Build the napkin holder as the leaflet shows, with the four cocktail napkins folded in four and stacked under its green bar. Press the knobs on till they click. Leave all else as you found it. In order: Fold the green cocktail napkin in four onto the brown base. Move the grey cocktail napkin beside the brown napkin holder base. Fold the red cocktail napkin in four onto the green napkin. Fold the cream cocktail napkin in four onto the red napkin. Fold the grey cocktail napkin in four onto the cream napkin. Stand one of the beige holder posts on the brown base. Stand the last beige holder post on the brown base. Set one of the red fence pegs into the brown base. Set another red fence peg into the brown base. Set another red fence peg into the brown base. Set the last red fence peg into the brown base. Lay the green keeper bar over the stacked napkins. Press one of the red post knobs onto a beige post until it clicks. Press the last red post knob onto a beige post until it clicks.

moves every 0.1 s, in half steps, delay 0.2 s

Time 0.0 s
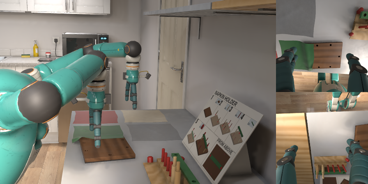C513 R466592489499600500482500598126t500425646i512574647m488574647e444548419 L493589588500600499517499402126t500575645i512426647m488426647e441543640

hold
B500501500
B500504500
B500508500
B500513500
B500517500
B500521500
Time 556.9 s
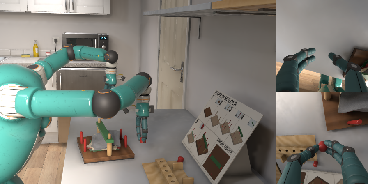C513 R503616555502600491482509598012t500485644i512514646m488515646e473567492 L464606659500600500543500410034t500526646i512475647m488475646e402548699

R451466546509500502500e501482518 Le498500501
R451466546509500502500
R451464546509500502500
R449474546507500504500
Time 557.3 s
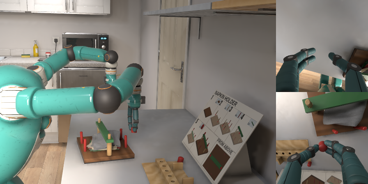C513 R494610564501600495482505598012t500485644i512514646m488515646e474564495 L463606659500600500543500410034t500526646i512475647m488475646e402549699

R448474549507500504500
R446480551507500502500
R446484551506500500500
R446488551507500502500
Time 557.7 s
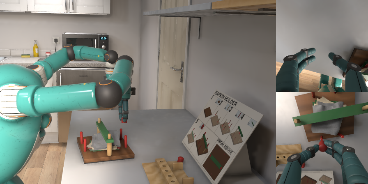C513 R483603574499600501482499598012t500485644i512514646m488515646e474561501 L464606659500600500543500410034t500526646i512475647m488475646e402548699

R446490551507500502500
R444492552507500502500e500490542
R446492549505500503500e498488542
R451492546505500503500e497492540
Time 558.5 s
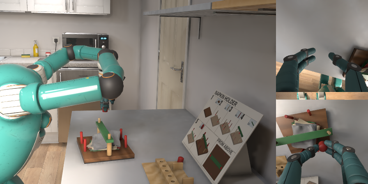C513 R461599595498600509482491598012t500485644i512514646m488515646e475558518 L464606659500600500543500410034t500526646i512475647m488475646e402548699

R486504515
R486506515
R487504512
hold
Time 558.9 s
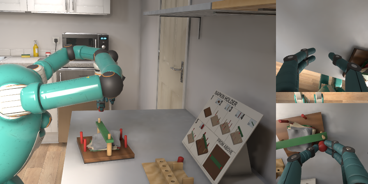C513 R457600600498599510482490598012t500485645i512514646m488515646e474558522 L464606659500600500543500410034t500526646i512475647m488475646e402548699

hold
hold
hold
R498512501498500499500
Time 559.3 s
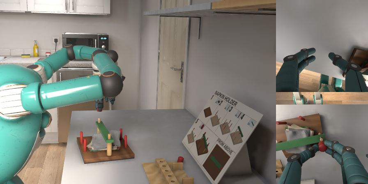C513 R455600601498599510482490598012t500485645i512514646m488515646e474558524 L464606659500600500543500410034t500526646i512475647m488475646e402548699

R499524502
R499528502497500497500
R499526502497500497500
R496520501
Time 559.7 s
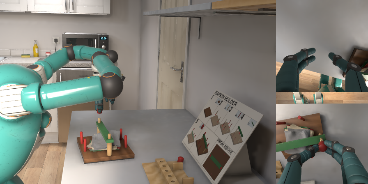C513 R455604601499600508482492598012t500485645i512514646m488515646e474560525 L464606659500600500543500410034t500526646i512475647m488475646e402548699

R498514501
R500512500
R502512499
hold
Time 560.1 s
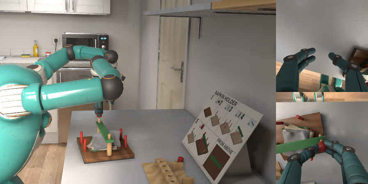C513 R455607602500600508482492598012t500485645i512514646m488515646e474561526 L464606659500600500543500410034t500526646i512475647m488475646e402548699

hold
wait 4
R500498500
hold
hold
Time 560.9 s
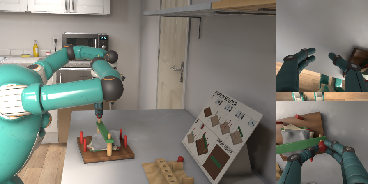C513 R455608602500600508482492598012t500485645i512514646m488515646e474562525 L464606659500600500543500410034t500526646i512475647m488475646e402548699

hold
R500502500t500523488i500482492m500479490
R498504501t500524487i500481491m500478489
R498506501
R500506500
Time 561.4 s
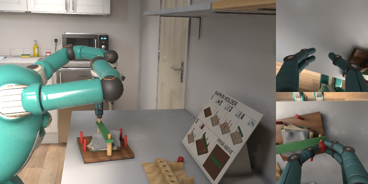C513 R455609602500600508482492598012t500485645i512513646m488515646e474562525 L464606659500600500543500410034t500526646i512475647m488475646e402548699

R500504500
R500504500
R500506500
R500506500
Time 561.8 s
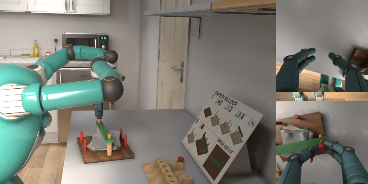C513 R455610602500600508482492598012t500485644i512513646m488515646e475563525 L464606659500600500543500410034t500526646i512475647m488475646e402548699

R500506500
R500506500
R500506500
R500506500
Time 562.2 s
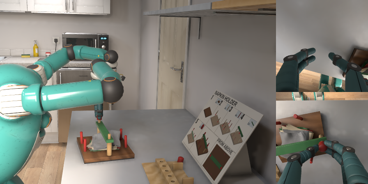C513 R455611602500600508482492598012t500485644i512513646m488515646e475564525 L464606659500600500543500410034t500526646i512475647m488475646e402548699

hold
R500504500
R500506500
hold
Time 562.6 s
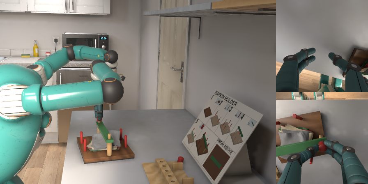C513 R455612602500600508482492598012t500485644i512513646m488515646e475564525 L464606659500600500543500410034t500526646i512475647m488475646e402548699

R499508498t500527485i500478489m500475487
Rt500530483i500475488m500472486
R500508500t500533479i500473486m500470484
hold
hold
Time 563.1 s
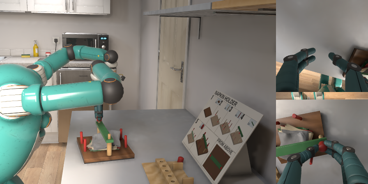C513 R455612602500600508482492598011t500485644i512513646m488514646e475565525 L463606659500600500543500410034t500526646i512475647m488475646e402548699

Rt500533480
hold
R499508498
R499510498
R502512499
R502514499
R500516500
R499518498
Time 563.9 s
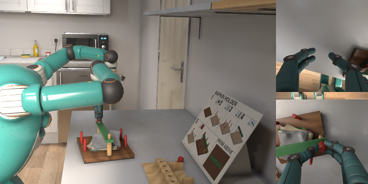C513 R455612602500600508482492598011t500486644i512513645m488514646e475565525 L463606658500600500543500410034t500526646i512475647m488475646e402548699

R499520498
Rt500533479m500471486
R501522498
R501524498
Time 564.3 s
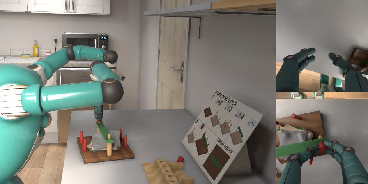C513 R455613602500600509482492598011t500486644i512513645m488515646e475565525 L463606658500600500543500410034t500526646i512475647m488475646e402548699

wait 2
R501518498
R501514498
R501510498e500496500
R499506498
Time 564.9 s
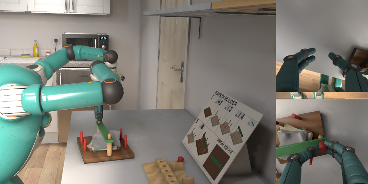C513 R455613602500600509482491598011t500486643i512513646m488515646e475565525 L463606658500600500543500410034t500526646i512475647m488475646e402548699

R499502498
R500498500
R500496500
R500494500t500531481i500474487m500472486
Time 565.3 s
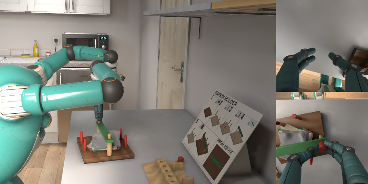C513 R455612602500600508482492598011t500486644i512513646m488515646e475564525 L463606659500600500543500410034t500526646i512475647m488475646e402548699

Rt500526486i500478490m500476489
Rt500523488i500480491m500479490
hold
Rt500524487
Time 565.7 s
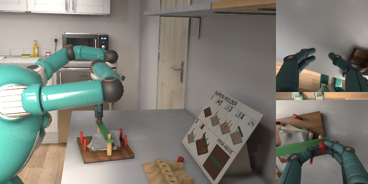C513 R455612602500600508482492598012t500486644i512514646m488515646e475563525 L464606659500600500543500410034t500526646i512475647m488475646e402548699

hold
R500502500
R500506500
R500508500
R500506500
R500506500t500526486i500479490m500478490
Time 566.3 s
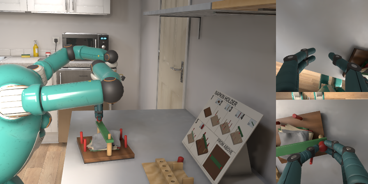C513 R455612602500600508482492598012t500486644i512514646m488515646e475564525 L464606659500600500543500410034t500526646i512475647m488475646e402548699

R500508500t500529483i500476488m500475488
R499506498t500532480i500474486m500472486
R499504498498500501500t500533479i500472486m500471485
R500502500
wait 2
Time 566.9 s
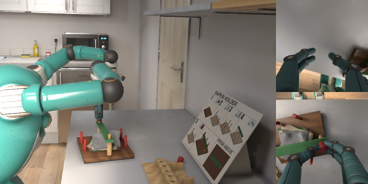C513 R455612602500600507482493598011t500486644i512513646m488515646e475564525 L464606659500600500543500410034t500526646i512475647m488475646e402548699

hold
Rt500518491i500485494m500484494
Rt500500499i500499500m500499500
Rt500499500i500501500m500501500
Rt500498500i500503500m500503500
Rt500498500i500504500m500504500
Rt500492500i500509500m500508500
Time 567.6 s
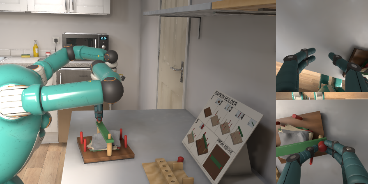C513 R455612602500600507482493598015t500483644i512515646m488516647e475564525 L464606659500600500543500410034t500526646i512475647m488475646e402548699

R500500500t500489501i500510500m500509500
Rt500493501i500507500m500506500
hold
hold
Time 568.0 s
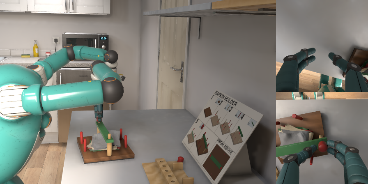C513 R455613602500600507482493598033t500474645i512524646m488525647e475564525 L464606659500600500543500410034t500526646i512475647m488475646e402548699

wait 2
R500492500
R499484498
R501480498
R501482498
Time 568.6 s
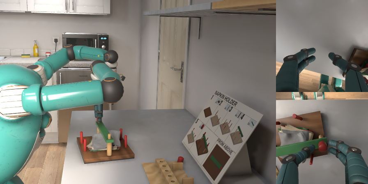C513 R455611602500600507482493598036t500473645i512526646m488526647e475563525 L464606659500600500543500410034t500526646i512475647m488475646e402548699

R503482497
R509482495
R516482491
R525482484
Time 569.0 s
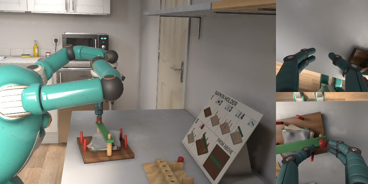C513 R455608601500600507482493598036t500473645i512526646m488526647e474561525 L464606659500600500543500410034t500526646i512475647m488475646e402548699

R533484478
R542488473
R553494468
R562502463498500501500
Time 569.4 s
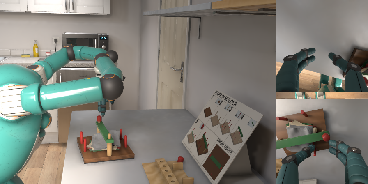C513 R461604597500600507482493598036t500473645i512526646m488526647e475560519 L464606659500600500543500410034t500526646i512475647m488475646e402548699

R569508459
R572510456496500501500
R574512453e500502465
R574512455
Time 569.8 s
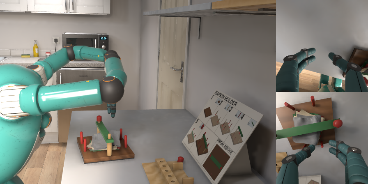C513 R473604590499600507482493598036t500473645i512526646m488526647e475561513 L464606659500600500543500410034t500526646i512475647m488475646e402548699

R574512455498500499500
R574514453496500501500
R574512455496500501500
R574514455
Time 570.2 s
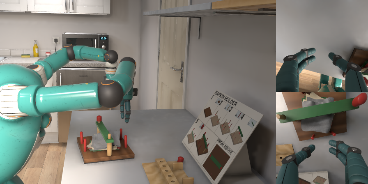C513 R489606580498600505482495598036t500473645i512526646m488526647e475563505 L464606659500600500543500410034t500526646i512475647m488475646e402548699

R570516456498500499500
R570518456
R570520456
R570522456
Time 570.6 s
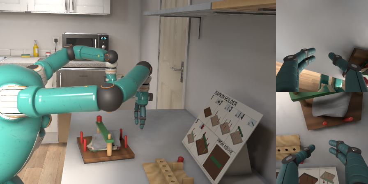C513 R506610569497600503482497598036t500473645i512526646m488526647e475565501 L464606659500600500543500410034t500526646i512475647m488475646e402548699

R569522459
R569522459
R569522459
R567522459
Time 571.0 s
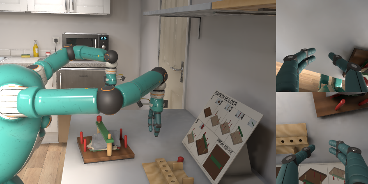C513 R520614561497600503482496598036t500473645i512526646m488526647e475567501 L464606658500600500543500410034t500526646i512475647m488475646e402548699

R564522462
R557520466
R545520474
R532522482
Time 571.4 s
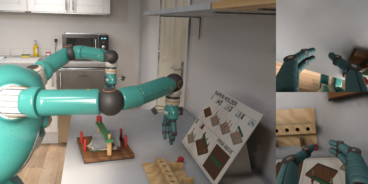C513 R536619551497600504482496598036t500473645i512526646m488526647e476569508 L464606659500600500543500410034t500526646i512475647m488475646e402548699

R524522489
R519520492498500501500
R515520494
R513520494
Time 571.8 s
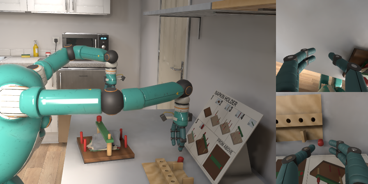C513 R542623548498600504482496598036t500473645i512526646m488526647e476571513 L464606659500600500543500410034t500526646i512475647m488475646e402548699

R509514495
R504504499
hold
hold
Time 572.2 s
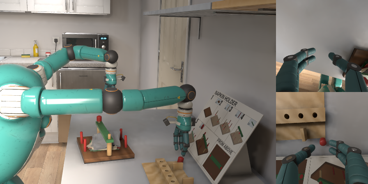C513 R545627546497600503482497598036t500473645i512526646m488526647e476572519 L464606659500600500543500410034t500526646i512475647m488475646e402548699

R500510500
R501522502
R501526504501500502500
R501524502
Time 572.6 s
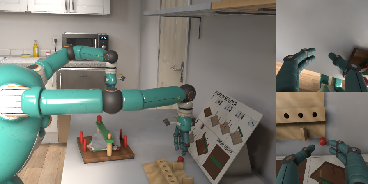C513 R545629546497600503482497598036t500473645i512526646m488526647e476573520 L464606659500600500543500410034t500526646i512475647m488475646e402548699

R501518502499500502500
R499516498e496504522
R499512502e498506501
R499512498e501506496
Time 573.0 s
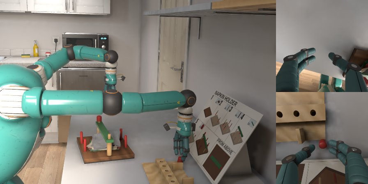C513 R545633547496600503482496598036t500473645i512526646m488526647e475574526 L464606658500600500543500410034t500526646i512475647m488475646e402548699

R501512502e497506505
R501512502e497506505
Re497504503
hold
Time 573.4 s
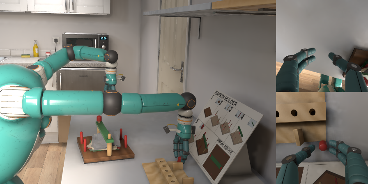C513 R545636547496600502482497598036t500473645i512526646m488526647e475576526 L464606658500600500543500410034t500526646i512475647m488475646e402548699

hold
hold
Rt500504500i500497500m500496500
Ri500496500m500495500
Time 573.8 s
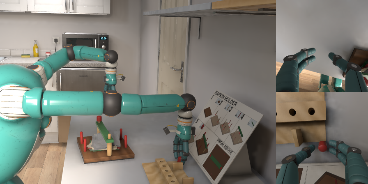C513 R545636547496600502482497598036t500473645i512526646m488526647e475576526 L464606659500600500543500410034t500526646i512475647m488475646e402548699

Rt500504500i500496500m500495500
Rt500504500i500496500m500495500
Rt500504500i500496500m500495500
Rt500504500i500496500m500495500
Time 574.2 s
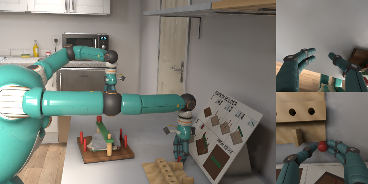C513 R545636547496600502482497598027t500477645i512522646m488521647e475576526 L464606659500600500543500410034t500526646i512475647m488475646e402548699

Rt500504500i500496500m500495500
Rt500504500i500496500m500495500
Rt500499500i500496500m500499499
Ri500496500m500500499
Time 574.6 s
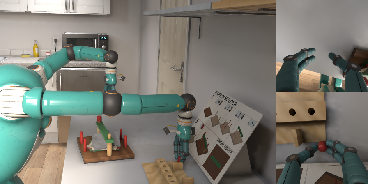C513 R545636547496600502482497598018t500482645i512518646m488517647e475576526 L464606659500600500543500410034t500526646i512475647m488475646e402548699

Ri500496500
Ri500496500
Rt500511497i500494498m500493498
Rt500519492i500489495m500487495
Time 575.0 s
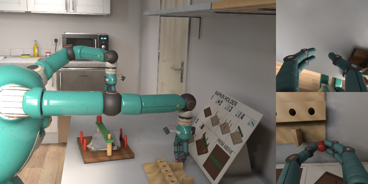C513 R545636547496600503482497598018t500480645i512514647m488516646e475576526 L464606659500600500543500410034t500526646i512475647m488475646e402548699

Rt500515495i500491496m500490497
Rt500515493i500489495m500487495
Rt500518492i500487494m500485494
Rt500519491i500486494m500483493
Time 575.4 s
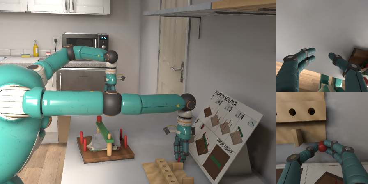C513 R545636547496600502482497598013t500483645i512512646m488515646e475576526 L464606659500600500543500410034t500526646i512475647m488475646e402548699

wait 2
R500496500
R500492500
R500488500
R500488500
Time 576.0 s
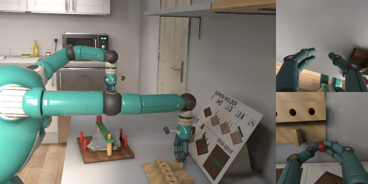C513 R545636547496600502482497598012t500484644i512512646m488515646e475576527 L464606659500600500543500410034t500526646i512475647m488475646e402548699

R498484499
R494480500
R489474499501500498500
R484468501503500495500
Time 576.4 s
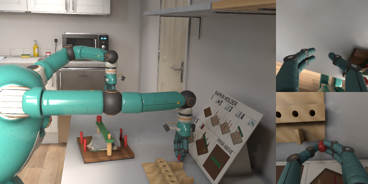C513 R544632547496600502482497598012t500484644i512512646m488515646e476574522 L464606659500600500543500410034t500526646i512475647m488475646e402548699

R479462500
R477460500501500496500
R471458502501500496500
R465460500501500496500
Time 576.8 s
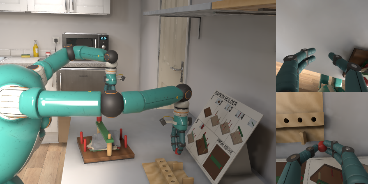C513 R540624547499600503482497598012t500484644i512512646m488515646e476571507 L464606659500600500543500410034t500526646i512475647m488475646e402548699

R454460501503500497500
R444462502503500497500e489478441
R437464504503500497500t500520490i500486493m500482492
R431462506503500497500t500523489i500483492m500480491
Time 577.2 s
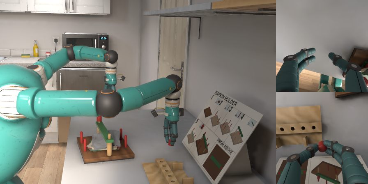C513 R532617547502600504482496598012t500484644i512512646m488515646e475569498 L464606659500600500543500410034t500526646i512475647m488475646e402548699

R428464505501500498500t500525487i500481491m500478490
R428464503501500498500t500527486i500480491m500477489
R428466505503500497500i500480490
R430468504503500497500
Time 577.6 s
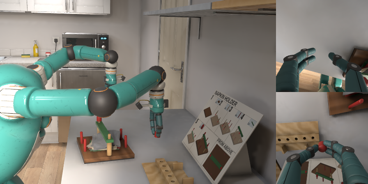C513 R516608548506600505482496598012t500484644i512512646m488515646e471564484 L464606659500600500543500410034t500526646i512475647m488475646e402548699

R430474504501500498500e485480471
R430480504501500498500t500523488i500482491m500479490
R430484504t500518492i500486494m500483493
R432486503501500498500t500521490i500484493m500481492
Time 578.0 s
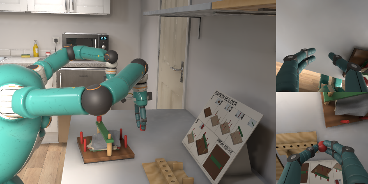C513 R502603549509599507482495598012t500484644i512512646m488515646e468561478 L464606659500600500543500410034t500526646i512475647m488475646e402548699

R433488505t500520490i500485493
R433488505499500498500t500518492i500487494m500483493
R437488504499498498500
R444492502501500498500
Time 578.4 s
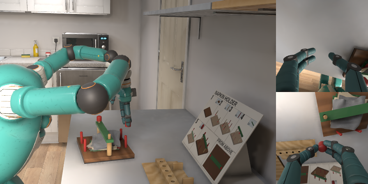C513 R487600550511599507482495598012t500484644i512512646m488515646e465559474 L464606659500600500543500410034t500526646i512475647m488475646e402548699

R454496501e492484494
R465500502e494486495
R473502502e498494501
R479504500e500502500
